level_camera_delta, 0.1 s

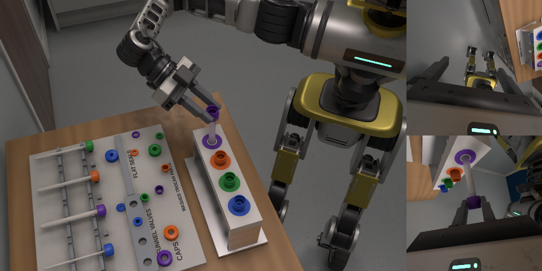R 14 681 600, 76 53 -38, 45 0 89, 29. L 414 528 417, 0 100 0, -93 0 37, 110. Base. Camera 910, 0 79 62, 100 0 0

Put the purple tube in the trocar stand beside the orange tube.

R500505501500500500471 L500500500 B500500500
